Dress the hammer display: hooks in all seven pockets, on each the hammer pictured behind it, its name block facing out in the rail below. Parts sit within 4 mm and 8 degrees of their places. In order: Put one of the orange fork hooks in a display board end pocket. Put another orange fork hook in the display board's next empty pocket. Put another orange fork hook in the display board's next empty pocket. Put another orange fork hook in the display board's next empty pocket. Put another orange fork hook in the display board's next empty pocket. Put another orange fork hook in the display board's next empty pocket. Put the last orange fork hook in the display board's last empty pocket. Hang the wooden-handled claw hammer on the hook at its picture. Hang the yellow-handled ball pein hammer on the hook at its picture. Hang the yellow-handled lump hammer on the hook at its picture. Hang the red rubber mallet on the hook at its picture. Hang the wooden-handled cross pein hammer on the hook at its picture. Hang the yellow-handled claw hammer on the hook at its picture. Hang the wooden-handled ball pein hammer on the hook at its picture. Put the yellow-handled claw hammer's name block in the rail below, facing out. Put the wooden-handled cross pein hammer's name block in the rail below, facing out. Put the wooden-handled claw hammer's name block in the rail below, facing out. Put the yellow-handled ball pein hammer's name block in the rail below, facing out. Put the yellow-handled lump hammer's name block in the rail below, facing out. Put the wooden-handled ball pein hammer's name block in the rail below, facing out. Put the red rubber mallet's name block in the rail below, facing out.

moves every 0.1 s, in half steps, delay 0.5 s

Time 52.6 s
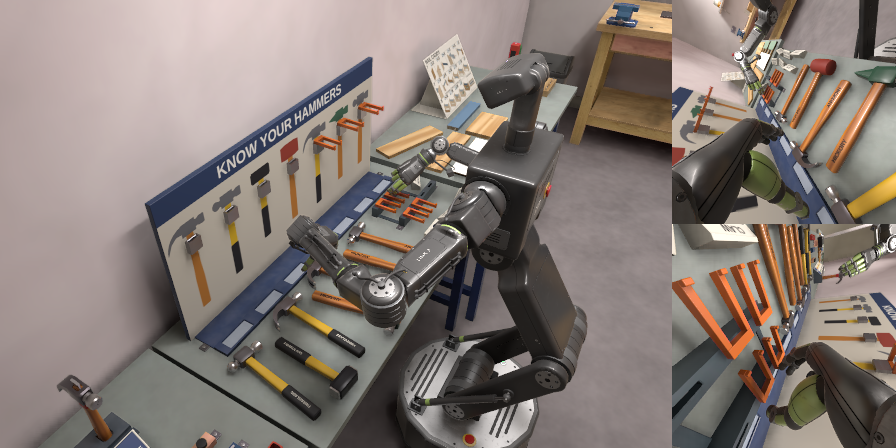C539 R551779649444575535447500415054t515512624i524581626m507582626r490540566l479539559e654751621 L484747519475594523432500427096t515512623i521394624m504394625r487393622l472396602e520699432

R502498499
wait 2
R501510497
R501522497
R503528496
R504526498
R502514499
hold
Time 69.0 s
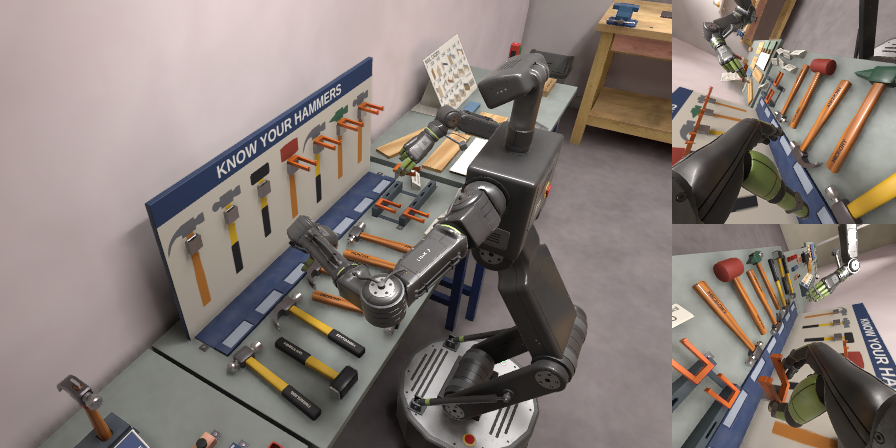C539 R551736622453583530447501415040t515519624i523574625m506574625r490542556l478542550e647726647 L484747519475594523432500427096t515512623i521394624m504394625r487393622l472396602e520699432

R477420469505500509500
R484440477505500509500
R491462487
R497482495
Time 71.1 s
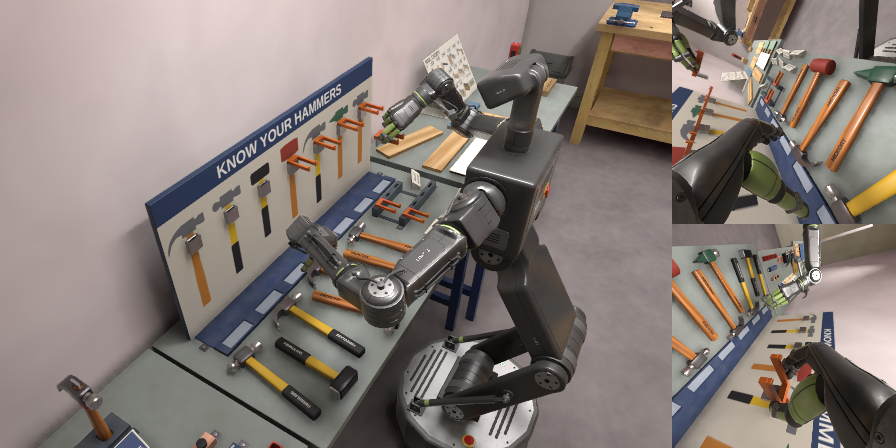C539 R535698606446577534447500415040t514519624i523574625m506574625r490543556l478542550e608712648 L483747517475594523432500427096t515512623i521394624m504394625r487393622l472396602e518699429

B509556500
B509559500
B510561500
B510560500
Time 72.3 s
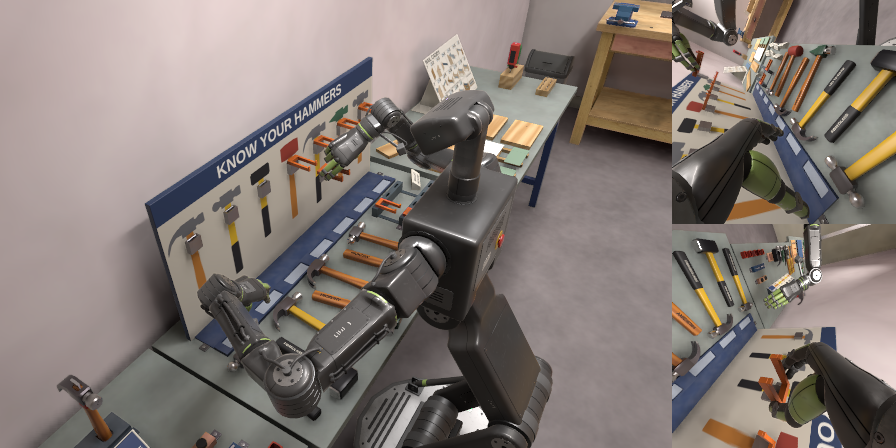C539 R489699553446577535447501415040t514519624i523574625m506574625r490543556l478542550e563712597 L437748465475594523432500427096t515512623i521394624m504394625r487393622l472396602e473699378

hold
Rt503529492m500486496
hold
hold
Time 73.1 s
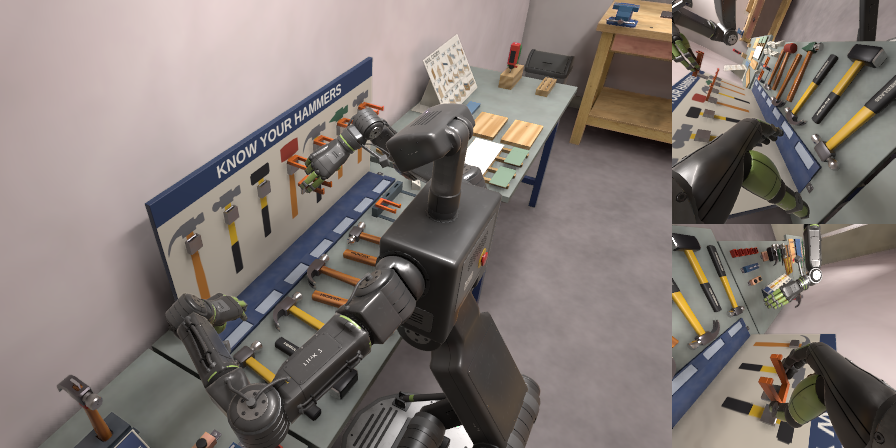C539 R480699543446577535447501415040t514519624i523574625m506574625r490543556l478542550e554712585 L428747455475594523432500427096t515512623i521394624m504394625r487393622l472396602e463699367

hold
R484498513
R462496527
R437494539
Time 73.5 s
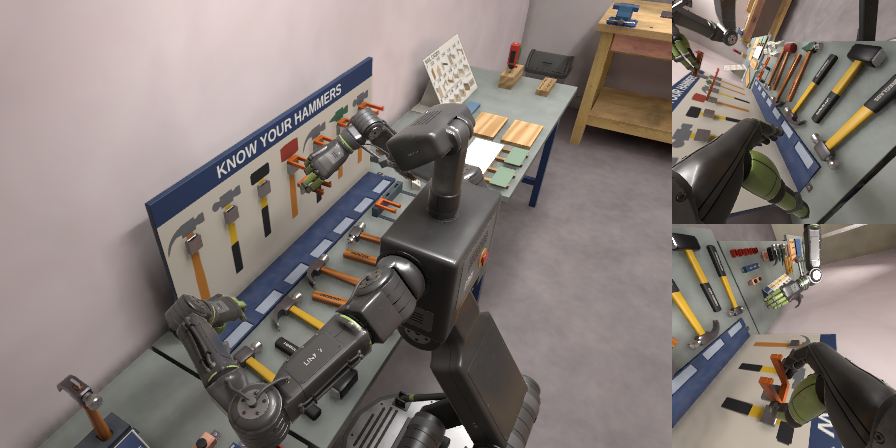C539 R479699542446577535447501415040t514519624i523574626m506574625r490543556l478542550e553712585 L427748454475594523432500427096t515512623i521394624m504394625r487393622l472396602e463699367

R422492550
R414496556
R417500557
R434506546
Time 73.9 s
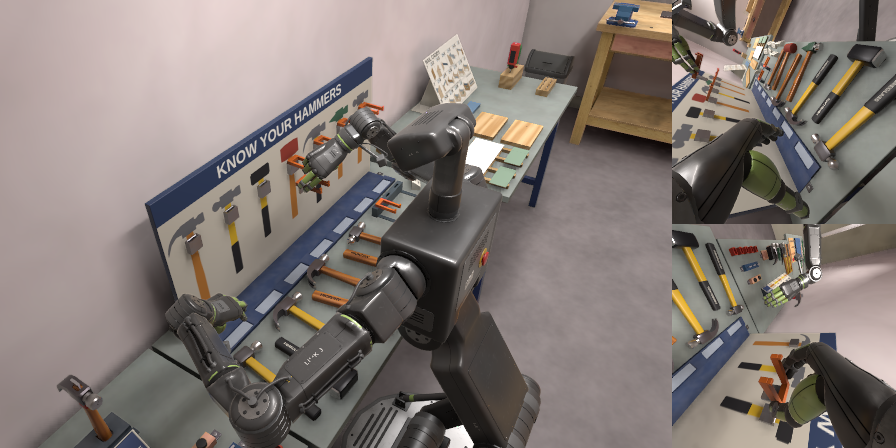C539 R475698545446577535447501415040t514519624i523574626m506574625r490543556l478542550e552712585 L427747454475594523432500427096t515512623i521394624m504394625r487393622l472396602e463699367

R450510535
R471506522
R484502513
R495500507
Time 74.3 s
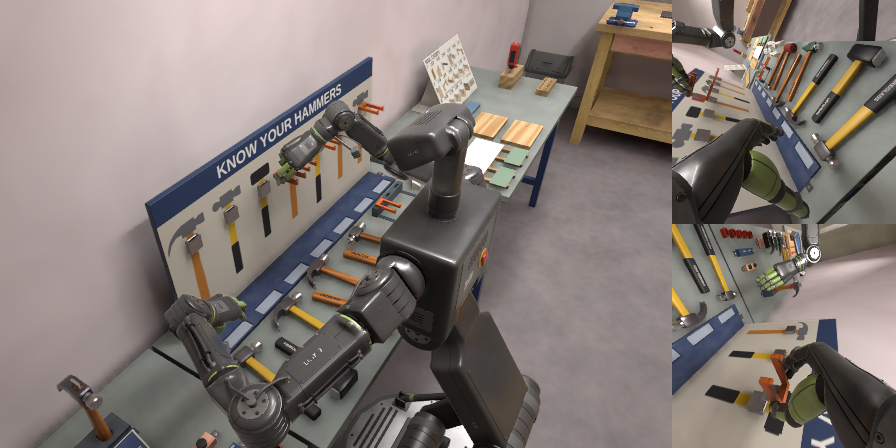C539 R457698556447577534447501415040t514519624i523574626m506574625r490543556l478542550e544709582 L427748454475594523432500427096t515512623i521394624m504394625r487393622l472396602e463699367

R499500503t504529492
R501500502
hold
hold
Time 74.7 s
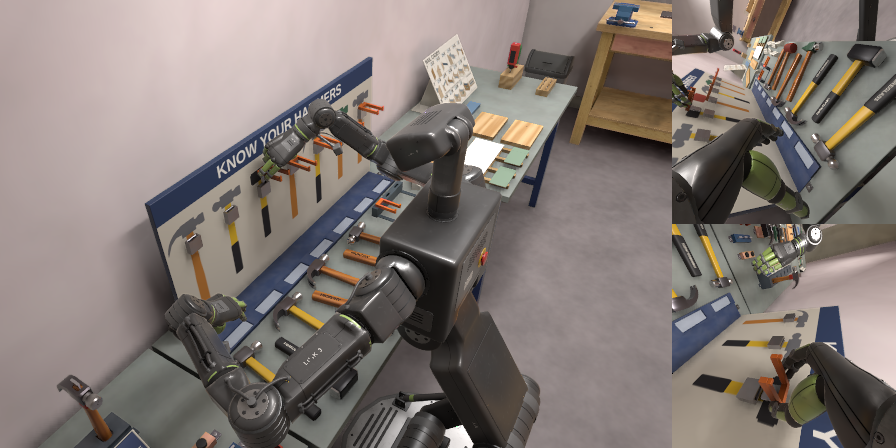C539 R448700561446577534447501415040t514519624i523574626m506574625r490543556l478542550e540709580 L427747454475594523432500427096t515512623i521394624m504394625r487393622l472396602e463699367

hold
R503508501499502503500
R502518504
R502524504498500501500
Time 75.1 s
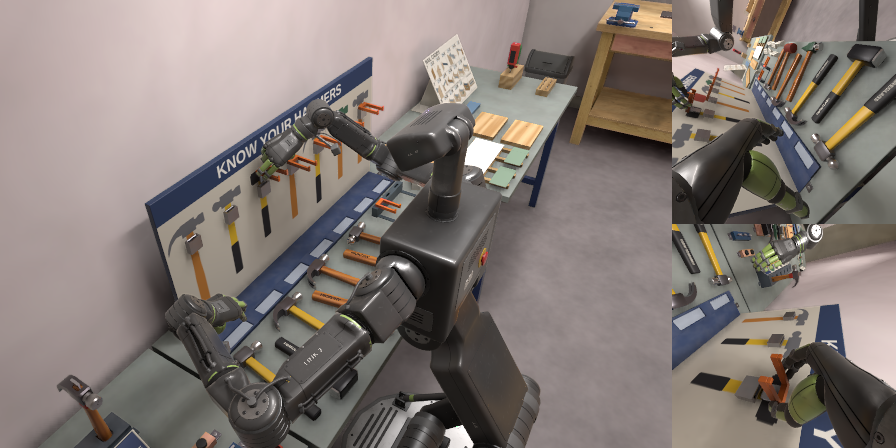C539 R448700562446577535447501415040t515519624i523574626m506574625r490543556l478542550e540709580 L427747454475594523432500427096t515512623i521394624m504394625r487393622l472396602e463699367

R503524501
R503528501
R503526501
R504526500
R504522500
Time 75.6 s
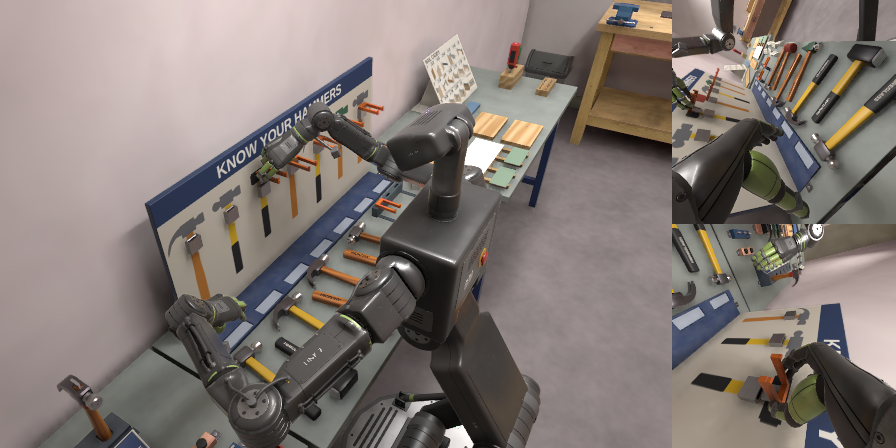C539 R447703562445576535446500416040t515519624i523574626m506574625r490543556l478542550e542711580 L427747454475594523432500427096t515512623i521394624m504394625r487393622l472396602e463699367

R503514501
hold
hold
Rt501515497i500492499m500493498
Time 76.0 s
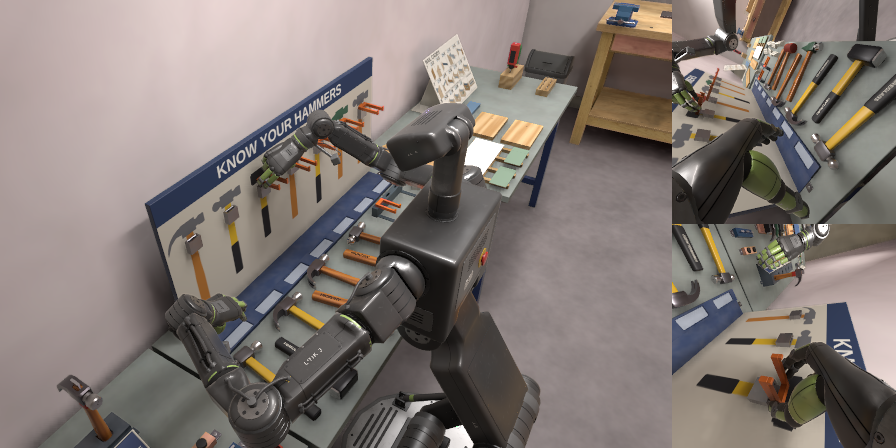C539 R447709562446577534446499416040t515519624i523574626m506574625r490543556l478542550e544715580 L427747454475594523432500427096t515512623i521394624m504394625r487393622l472396602e463699367

R503498501t501500500i500500501m500499500
Rt500498500i500502500m500502500
R504496500t500496500i499504500m500504500
R515484494t500494500i500507499m500507500r500499502l500499501
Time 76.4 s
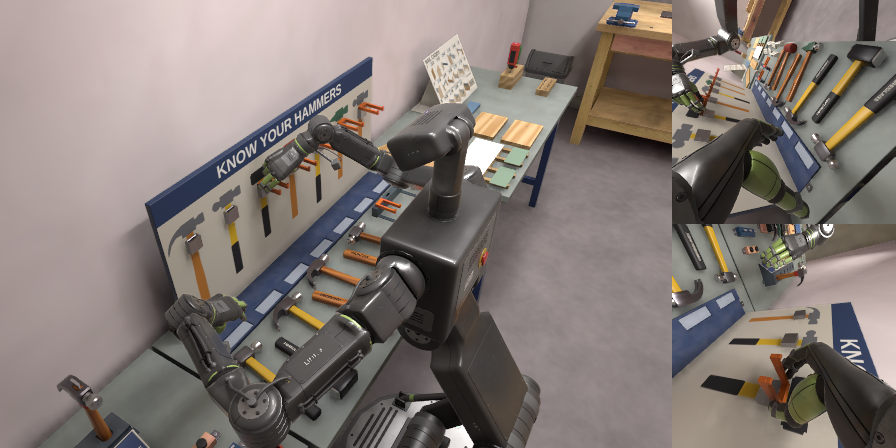C539 R448712562445576534446499416041t515518624i524574626m506574625r490543556l478542550e544716580 L427747454475594523432500427096t515512623i521394624m504394625r487393622l472396602e463699367

R527470486i500505500r500500504l501498505
R529464483t500498500m500502500r500499504l500499504
R528468485r500497504l501498504
R519482493t500501500i500499500r500498504l500499504
Rr500499505l501499504
R501498502l500500503
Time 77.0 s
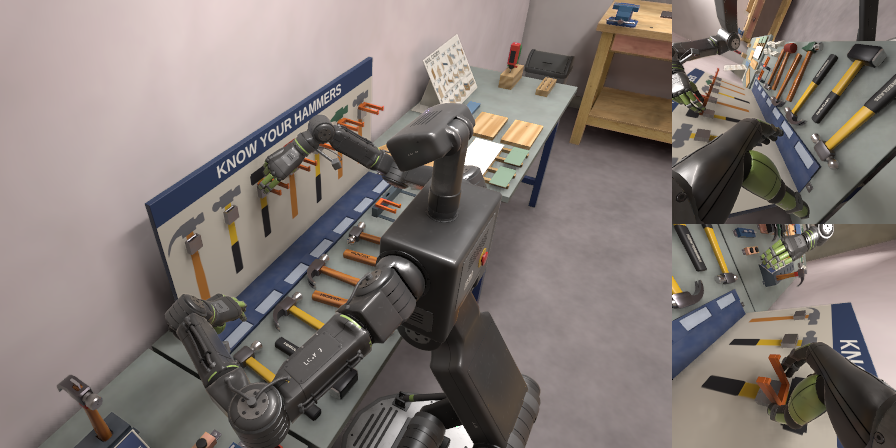C539 R449710561446577534446500416052t515513624i523580626m506580626r490543557l478541551e545715580 L427748454475594523432500427096t515512623i521394624m504394625r487393622l472396602e463699367

hold
R505498502r500500501
R523498513499500498500
R540498529
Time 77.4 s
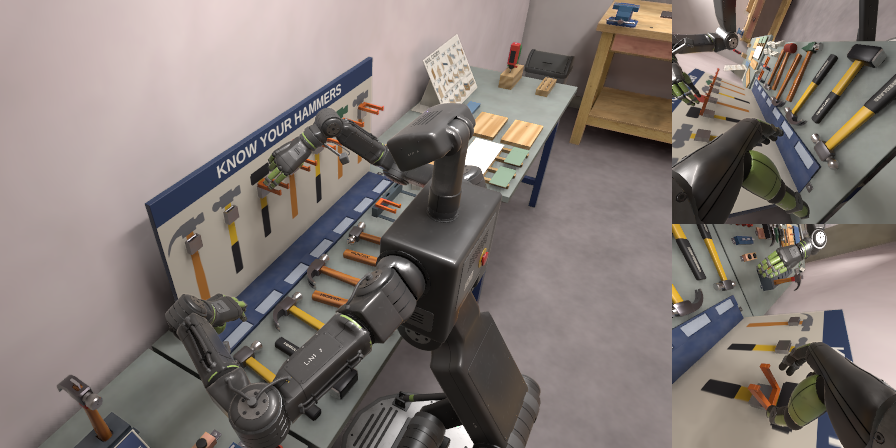C539 R454705558445576534446500416054t515512624i524581626m506581626r490540563l478539557e546713581 L427747454475594523432500427096t515512623i521394624m504394625r487393622l472396602e463699367

R561492543496500497500
R576484555495500494500
R587482563496500493500
R590486564497500495500
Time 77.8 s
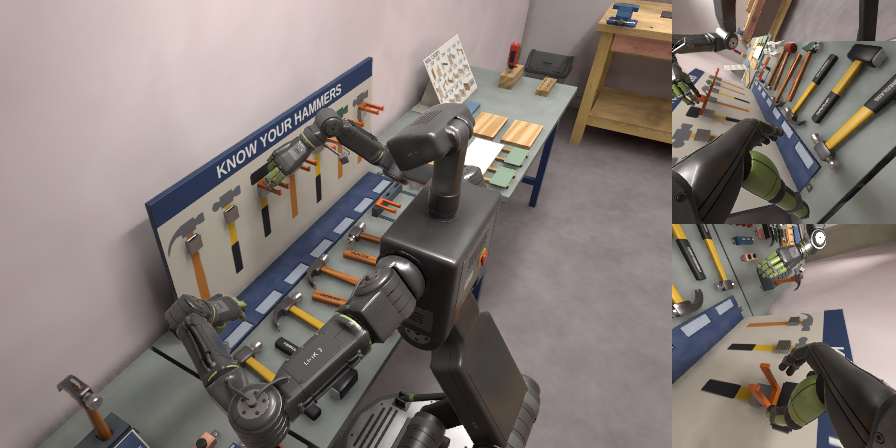C539 R454705559446577534446500416054t515512624i524581626m506581626r490540566l478539559e547713582 L427748454475594523432500427096t515512623i521394624m504394625r487393622l472396602e463699367

R590496566497500495500
R588508569497500495500
R585522568497502495500
R583532569
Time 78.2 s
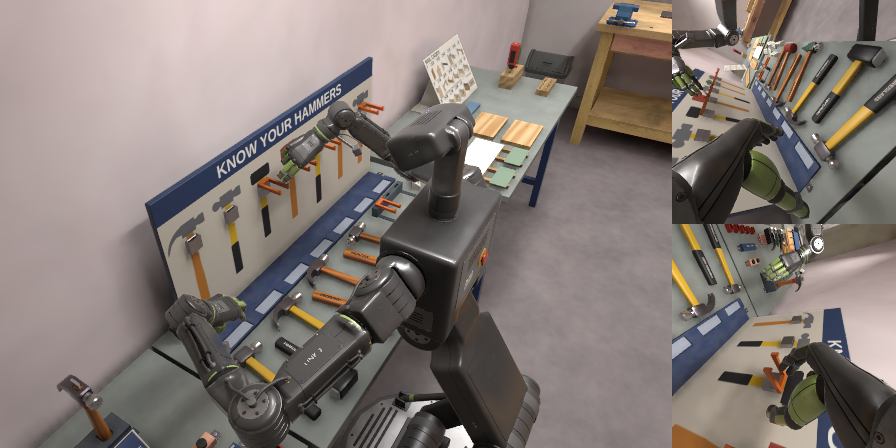C539 R467703569448579532446499416054t515512624i524581626m506581626r490540566l478539559e560712587 L427747454475594523432500427096t515512623i521394624m504394625r487393622l472396602e463699367

R580542567e589506490
R576548564501500497500
R573554562
R570560561
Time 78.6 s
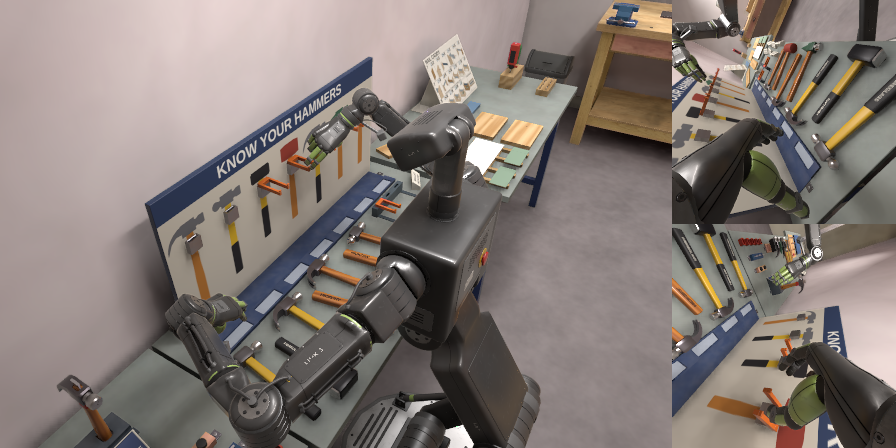C539 R486704583451582530446499416054t515512624i524581626m506581626r490540566l478539559e579711590 L427747454475594523432500427096t515512623i521394624m504394625r487393622l472396602e463699367

R568568557
R565570556500500500500
R563574555501500502500
R559578553504500503500
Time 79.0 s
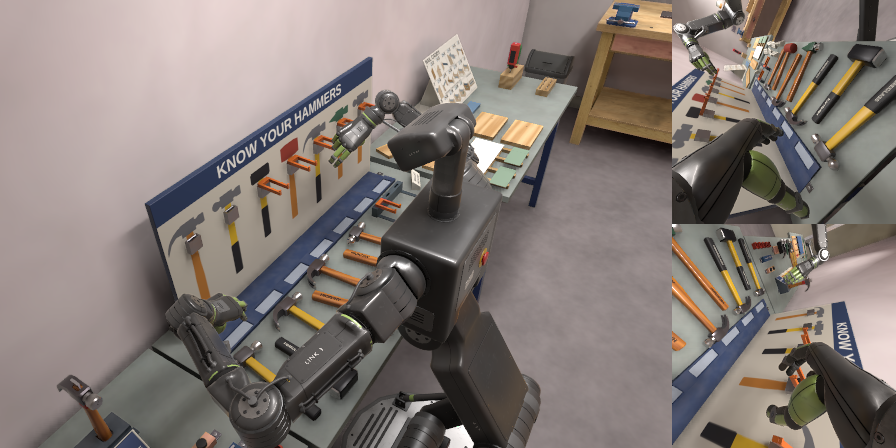C539 R503713598452582530446499416054t515512624i524581626m506581626r490540566l478539559e599712587 L427747454475594523432500427096t515512623i521394624m504394625r487393622l472396602e463699367

R557580549
R555582550504502503500
R552584548505502504500
R551586546505500504500
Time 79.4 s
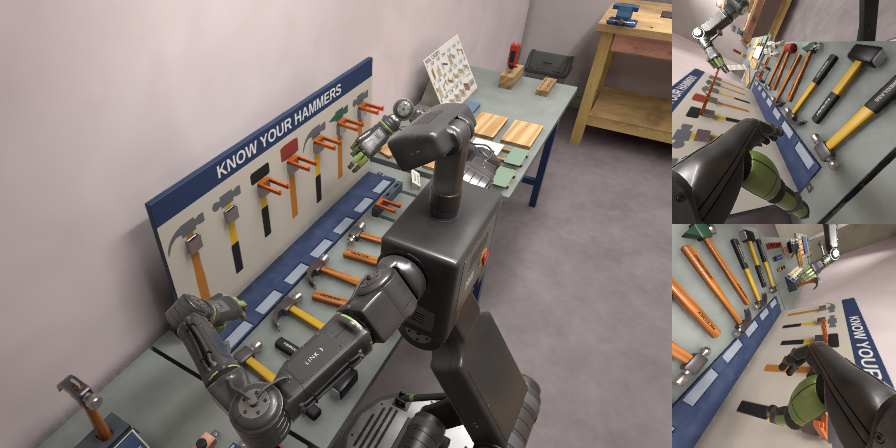C539 R517728611451582530446499416054t515512624i524581626m506581626r490540566l478539559e610716581 L427747454475594523432500427096t515512623i521394624m504394625r487393622l472396602e463699367

R547588543506500503500
R543590539507500505500
R534590530505500504500
R524580519505500504500
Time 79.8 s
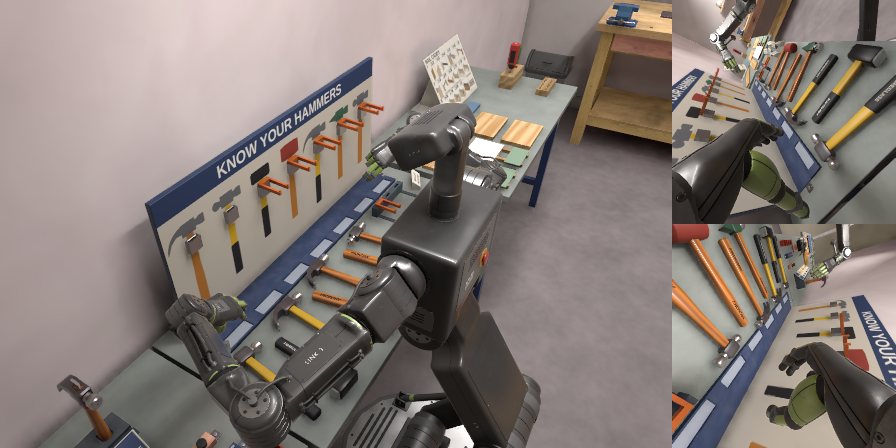C539 R529746622449580532446499416054t515512624i524581626m506581626r490540566l478539559e612724575 L427747454475594523432500427096t515512623i521394624m504394625r487393622l472396602e463699367

R512564510
R504546503
R499524498
R501506497
